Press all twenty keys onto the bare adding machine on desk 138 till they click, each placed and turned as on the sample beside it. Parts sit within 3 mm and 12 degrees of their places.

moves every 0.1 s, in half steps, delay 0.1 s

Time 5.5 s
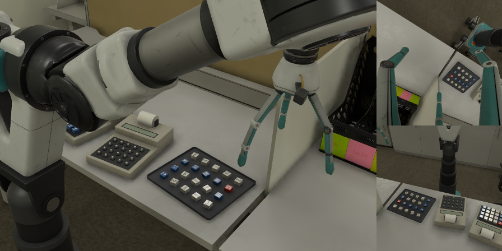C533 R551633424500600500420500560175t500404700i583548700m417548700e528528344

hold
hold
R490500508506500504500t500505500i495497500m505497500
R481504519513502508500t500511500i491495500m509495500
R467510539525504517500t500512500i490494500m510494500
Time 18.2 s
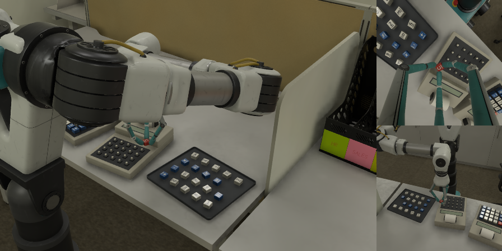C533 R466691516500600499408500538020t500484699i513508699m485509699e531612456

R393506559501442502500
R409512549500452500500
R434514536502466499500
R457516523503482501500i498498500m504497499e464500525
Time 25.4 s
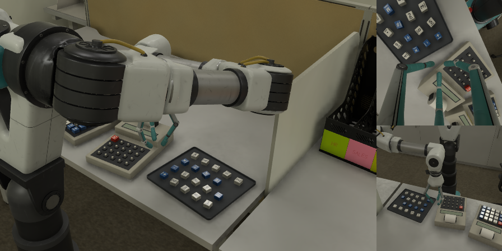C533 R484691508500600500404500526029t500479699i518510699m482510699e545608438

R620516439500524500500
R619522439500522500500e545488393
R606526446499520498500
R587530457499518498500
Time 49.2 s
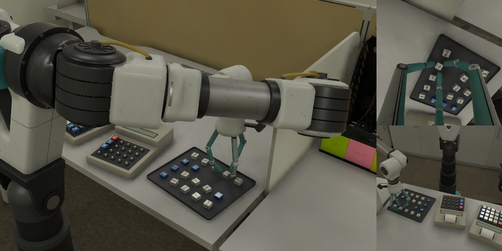C533 R531704493500600500428500431027t500480699i517510699m483510699e557600411

R498504501t500505500i496498500m504498500
Rt500501500i498499500m502499500
Rt500502499i496498499m504498499
hold
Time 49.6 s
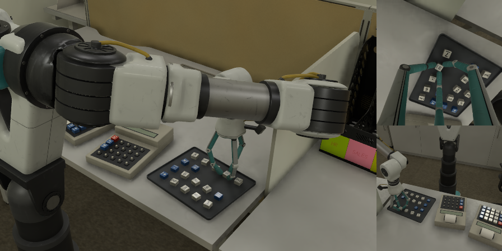C533 R531705493500600500428500431020t500485699i515508699m486508699e557600411

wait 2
R492486501
R484476502500506500500
R460462508500528500500
R438458509500554500500
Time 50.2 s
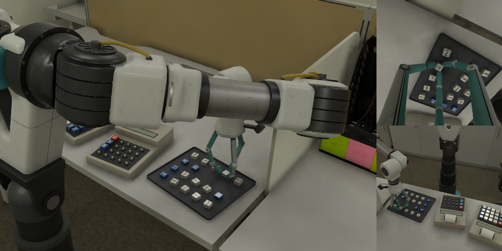C533 R530703493500600500426500432020t500485699i515508699m486508699e557599411

R412458516500578500500e492502532
R396464517498592501500e488508544
R385468521498598501500
R383472522498602501500
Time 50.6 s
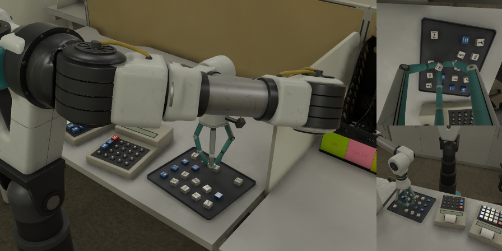C533 R515696496500600500404500472020t500485699i515508699m486508699e555600419

R380476521498602501500
R380480521500604500500
R380482521500602500500
R380486521500602500500e457538566
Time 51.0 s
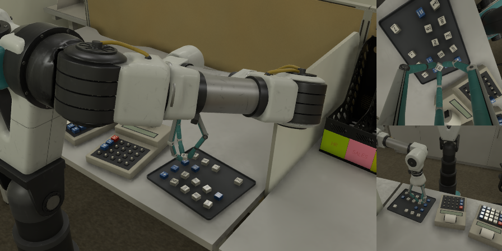C533 R495693500500600500405500533020t500485699i515508699m486508699e549607430

R380488521499602503500
R380490521499604503500
R380492521498604501500t500501500
R380494521500602500500
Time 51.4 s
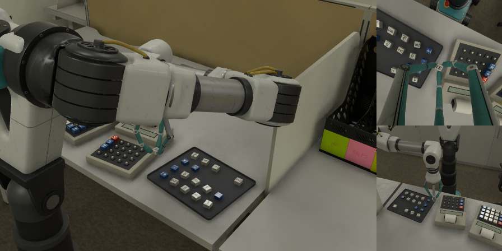C533 R474691503499600499442500581020t500485699i515508699m486508699e539615443

R378496521500602500500
R380498521500602500500
R382502520500602500500e414550558
R388506518500596500500e412548550
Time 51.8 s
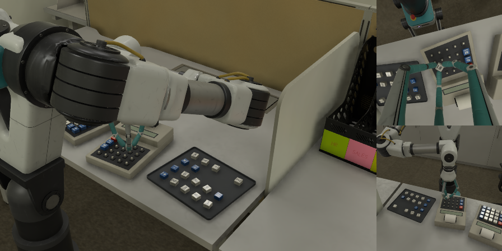C533 R454691507499600499499501600019t500486699i515507699m486508699e525624454

R402510517500584500500
R422514513500566500500
R448516508500542500500
R469514502
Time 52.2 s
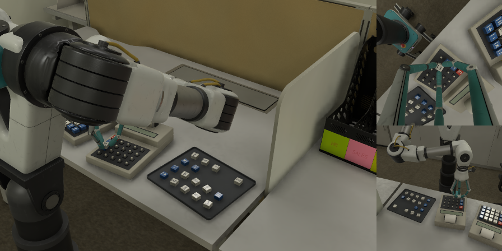C533 R438693510499600499545501589019t500486699i515507699m486508699e512631460

R486510503
R494504500
hold
hold
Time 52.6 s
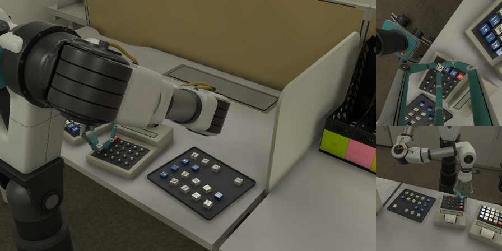C533 R435695511499600499550501587019t500486699i515507699m486508699e511632460

hold
hold
R496502499496502499500
R496506499494502500500
R496508499
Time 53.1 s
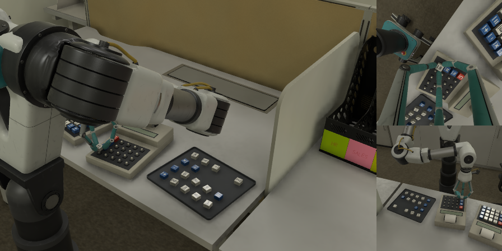C533 R435695510499600498550503586019t500486699i515507699m486508699e510633460

R498510501496502501500
R497508499
R497506499
hold
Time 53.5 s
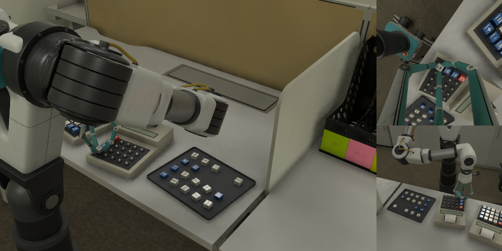C533 R435697510498600496551505586019t500486699i515507699m486508699e510633460

hold
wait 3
Ri497499499m503499499
Rt500498500i499501499m501500499
Rt500496501i501502500m499501500
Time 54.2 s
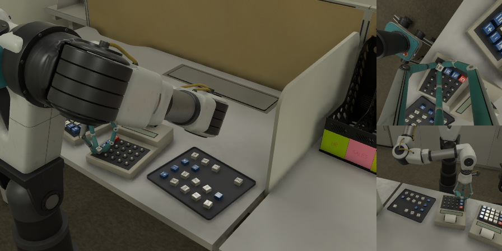C533 R435697510498600496551505586019t500486699i515507699m486508699e510633460

Rt500495500i502502500m498502500
Rt500497500i502502500
hold
hold
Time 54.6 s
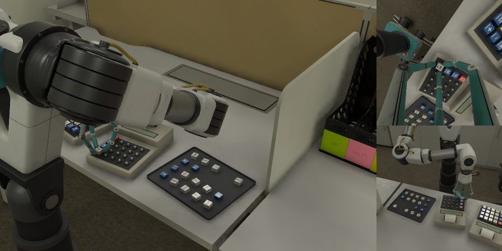C533 R435697510498600496551505586026t500481699i517510699m483509699e510633460

hold
R498492501
R498488501501500497500
R496482501503500497500
R496482499505500496500t500502500i498499500m502499500
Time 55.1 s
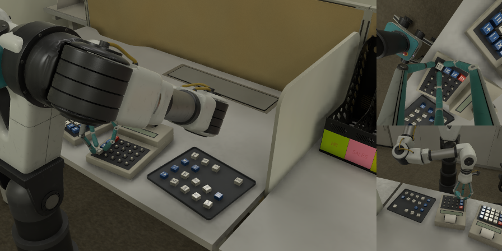C533 R435695511499600497551504586026t500481699i517510699m483509699e510633460

R497488499506500498500t500504500i496498500m504498500
R497494499506500498500
Rt500504500i497498500m504498500
R498500501t500504500i497498500m504498500
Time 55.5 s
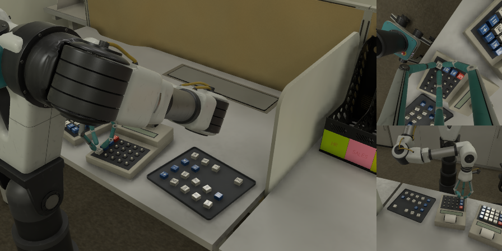C533 R435694511500600500551500586017t500485699i513508699m488507699e510633460

R498502501t500504500i497498500m504498500
R498506501t500504500i497498500m504498500
R497510499t500504500i497498500m504498500
R497514499t500504500i497498500m504498500
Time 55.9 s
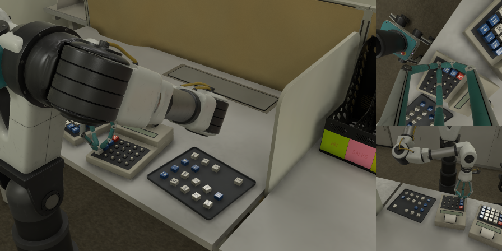C533 R435695511500600500551500586007t500491699i510506699m493505699e510633460

R497518499t500504500i496498500m504497500
R497520499t500504500m504498500
Rt500504500i496498500
R497520499t500504500m504498500
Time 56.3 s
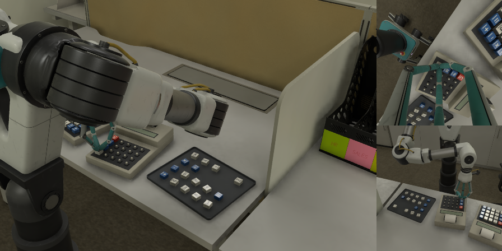C533 R435696511500600500551500586001t500494699i507504699m494504699e510633460

Ri496498500
Ri496497500
Rt500503499i497498499m503498499
Rt500504498i496497498m505497498
R497512499
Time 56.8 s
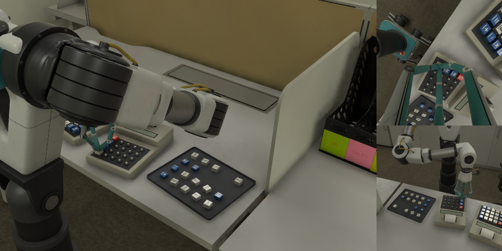C533 R435696511500600500551500586000t500494699i506503699m494503699e510633460

R497498499t500504499
R505486496t500502499i497498499m503498499
R519482493500498500500t500495500i503502500m497502500
R542478487500490500500t500487501i510506501m490506501e545478484
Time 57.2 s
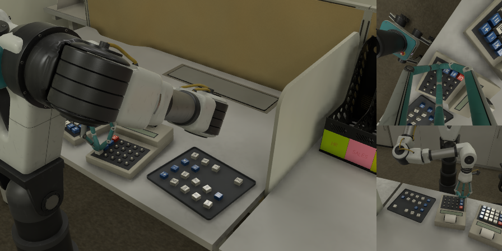C533 R436695511500600500551500586000t500494699i506503699m495503699e511633459

R572482481500474500500t500486501i512507501m488507501
R600484476499460498500
R618486469500450500500
R630486467500446500500
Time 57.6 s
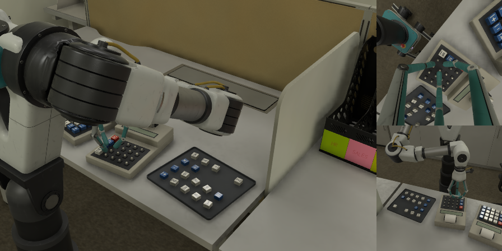C533 R449692508500600500536500593028t500480700i517510700m483510700e525627452

R634490466500444500500
R636492465499442498500
R636494465499442498500
R636496465497442499500e577444405
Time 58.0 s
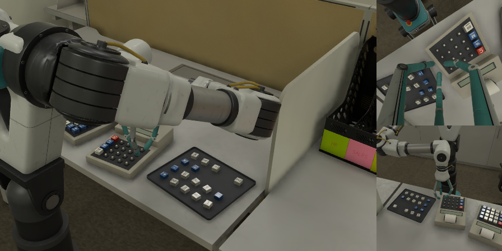C533 R473691502500600501503499600029t500479700i518510700m482510700e541619436

R637498467497442499500e568444404
R637500467499442498500e559448403
R637502467500440500500
R638504464500440500500
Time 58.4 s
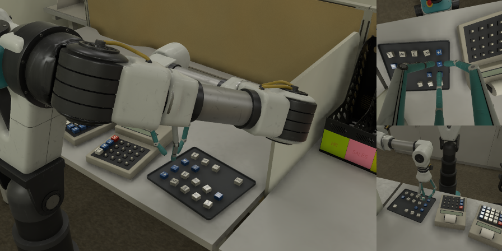C533 R497691496500600500469500595029t500479700i518510700m482510700e552610420

R639506466499442498500
R637512467499442498500
R630520467499444498500
R617526470500448500500
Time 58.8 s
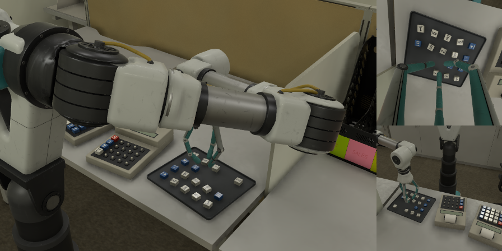C533 R522693490500600500438500578029t500479700i518510700m482510700e557605405

R595530475499456498500e508484457
R566530483499468498500
R537526491
R516520497
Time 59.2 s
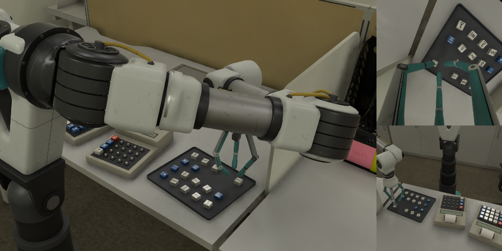C533 R538698485500600499421500561029t500479700i518510700m482510700e558603399

R504510499502498499500
hold
hold
hold
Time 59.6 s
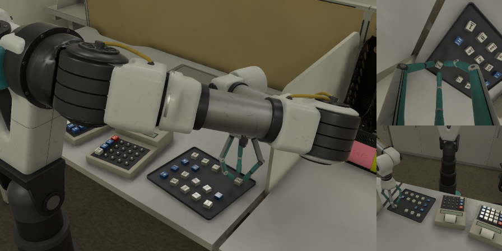C533 R539700485500600500420500559029t500479700i518510700m482510700e558604399

R496506501
R496514501
R496522501
R498522501t500503500i497498500m503498500
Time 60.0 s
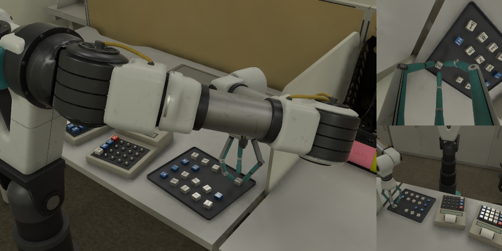C533 R539702485500600500419500559029t500479700i518510700m482510700e557605399

R498516501500498500500t500505500i495497500m505497500
R497510499t500505500m505497500
Rt500501499i498499499m502499499
Rt500503499i495498498m504498498
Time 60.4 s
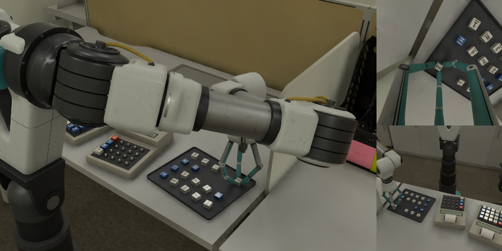C533 R539705486500600500419500559021t500483700i515508700m485508700e557606400

hold
Ri496498499
Rt500502499
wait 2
R494484502500502500500
R487470505500506500500
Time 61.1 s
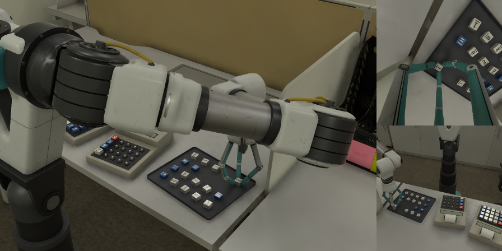C533 R539705485500600500419500559020t500484699i514508699m486508699e557606400

R469452513501518502500
R445444524501532504500
R419442535503544508500
R399450544503552509500e494502544
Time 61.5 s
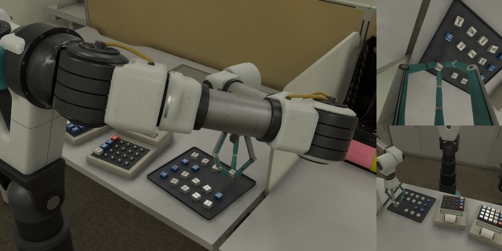C533 R531696489498600501430498571020t500484699i515508699m486508699e557605402

R388460548502556512500
R382468550502558512500
R380476551500558513500
R378482551501558515500
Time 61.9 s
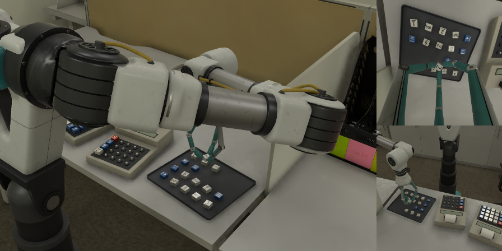C533 R511691498492600504458493590020t500484699i515508699m486508699e555607413

R378488551499558515500t500501500m505499499
R378492551499558515500e468534566
R378496551499558515500
R376500552499558515500
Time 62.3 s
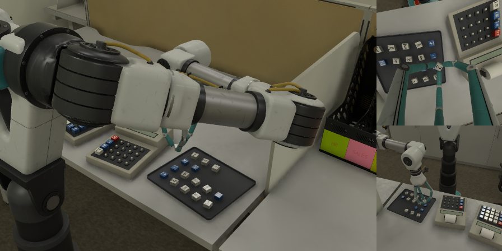C533 R490689507486599507492491599020t500484699i515508700m486508699e549614425

R378502551497558516500i495499499
R379506553495556517500
R382512550495556517500
R386516549495554517500i495498498e440546553
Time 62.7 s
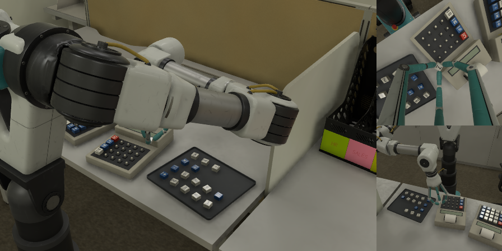C533 R469690517480597511527495596020t500484699i515508700m486508699e539622437

R402518541496546514500
R423520533496536512500
R448520522498524507500i495499499
R469516513499512504500
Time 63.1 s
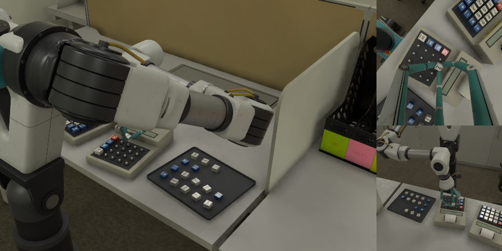C533 R454694524475596513549501587020t500484699i514508699m486508699e530629444

R485510505
R492504501m504498499
hold
hold
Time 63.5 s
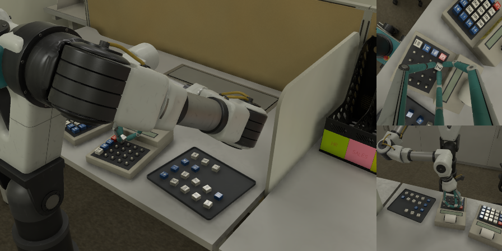C533 R452695524475596514550501586020t500484699i514508700m486508700e529630444

R495500498501500497500
R493504498502500495500
R493506498
R494508500501500496500m505499498
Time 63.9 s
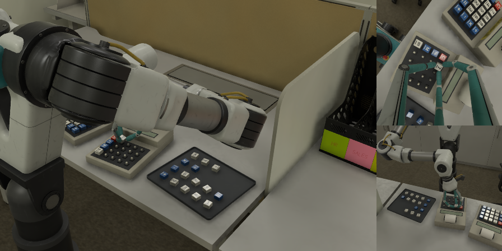C533 R452696524477596515550499586020t500484699i514508699m486508700e529630445

R496506499
R496504499
hold
hold
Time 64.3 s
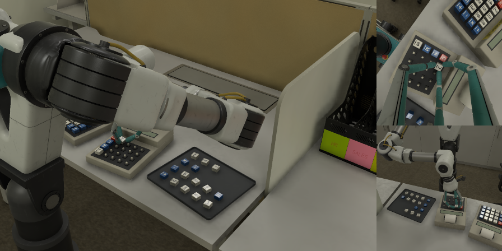C533 R451697524478596514550499586020t500484699i514508700m486508699e528631445

hold
Rt500501500i498499499m502499500
Rt500501500i500500501m500500501
Rt500499500i501501500m499501500
Rt500498500i502501500m499501499
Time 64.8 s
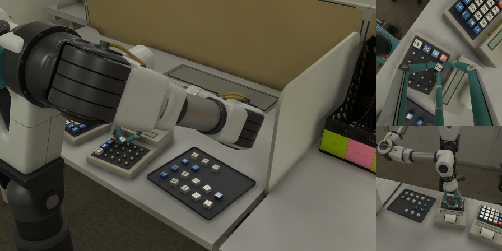C533 R451697524478596514550499586021t500484699i515508700m485508700e528631445

Rt500497500m499501499
Rt500499500
Ri502501500
hold
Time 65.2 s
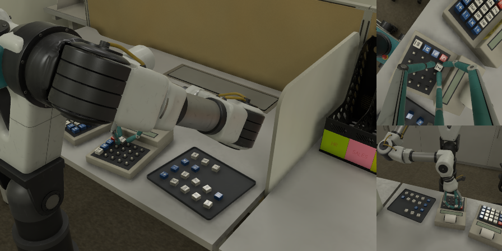C533 R451697524478596514550499586024t500481699i515509699m484509699e528631445

hold
R496492501496500495500i502501501
R492486503492500490500
R489480504486500479500i502501500
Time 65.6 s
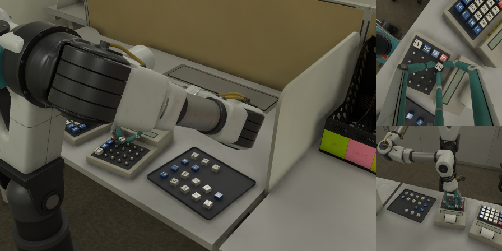C533 R452697524479597514550499586026t500481699i517510700m484509699e527630447

R484480503484500472500t500502500i497498499m502499500
R485484505483500470500t500504500i495497499m503498500
R486490503484500472500t500504500i496498500m503498500
R492496501487500481500t500504500i497498500m503498500
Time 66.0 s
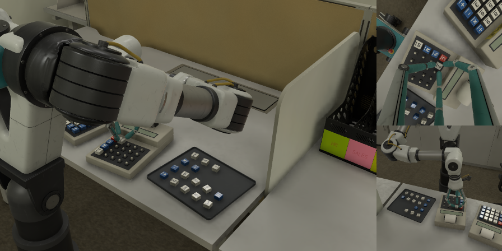C533 R451694524494600504550499586019t500484699i514508699m486508699e519625459

R496500499t500504500i497498500m503498500
R499504498t500504500i496498500m503498500
R497504499t500504500i496498500m503498500
R497508499t500504500i496498500m503498500
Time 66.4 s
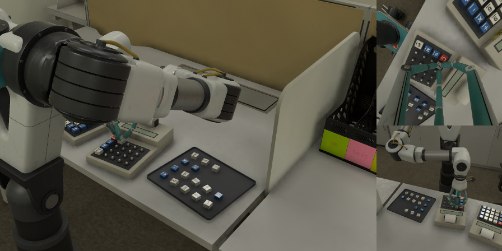C533 R450695524500600500550500586010t500490699i510506699m489506699e517624461

R498512501t500504500i496498500m503498500
R498518501t500504500i496498500m503498500
R498520501t500504500i497498500m504499500
Rt500504500i496498500
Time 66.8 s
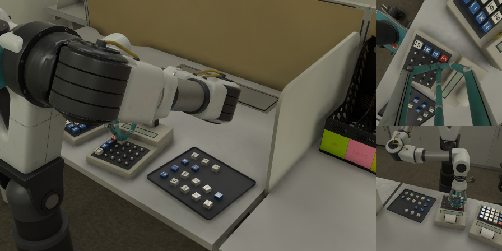C533 R450696524500600500550500587002t500494699i506504699m492503699e516625461

Rm504499500
hold
Rm504498500
hold
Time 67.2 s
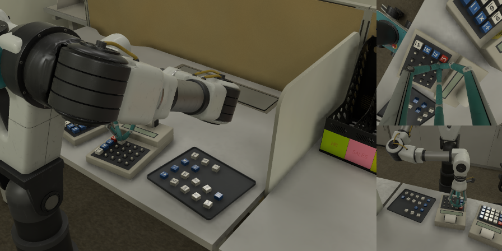C533 R450696524500600500550500587000t500494700i506503700m494503699e516625461

R497520499t500504498i495497498m504498498
R497512499
R497498499t500504499
R503484497t500502500i497498500m503499500
R511474496t500495500i504502500m497502500e518482498
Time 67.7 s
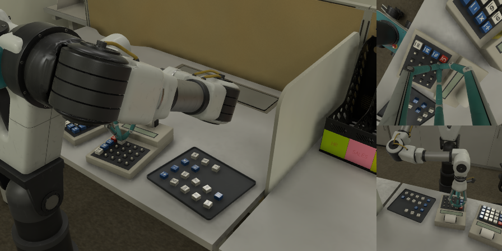C533 R450696524500600500550500587000t500495699i505503699m494503699e516625461

R532468493t500487500i510506500m490506500
R558470490t500485500i512507500m488507500
R586476485500502500500m491505501
R606480482
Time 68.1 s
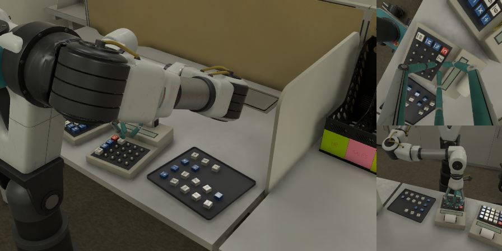C533 R459691523500600500550500586027t500479699i517510699m483510699e524621457

R618486480
R624494480
R625502482499502498500e563478433
R623508482
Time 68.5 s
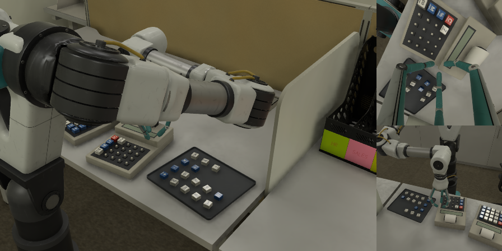C533 R481690520499600500551500586029t500479699i518511699m482510700e536618446

R621516481
R617526482
R602534483
R578542487
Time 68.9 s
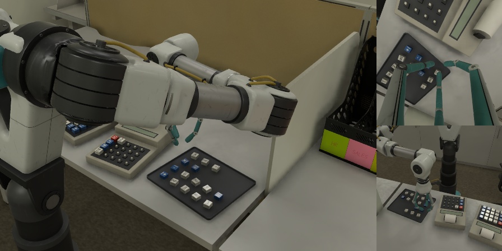C533 R501694516500600500552500586029t500479699i518511699m482510700e543617435

R550540491
R524534496
R510522499
hold
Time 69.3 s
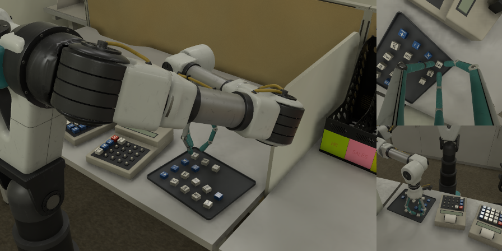C533 R508700515500600500552500586029t500479699i518511699m482510700e544619432

hold
hold
hold
R496506499500502500500
R496514499
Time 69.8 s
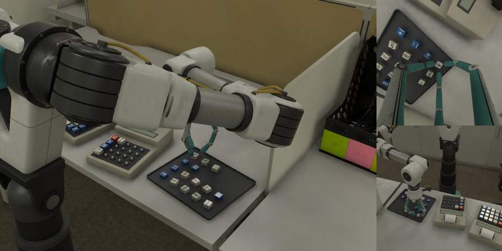C533 R508701515500600500552500586029t500479699i518511699m482510700e544619431

R496520499500502500500
R497520499t500502500i498499500m503499500
R498514501502502499500t500504500i496498500m505498500
R498508501i496498500m505497500
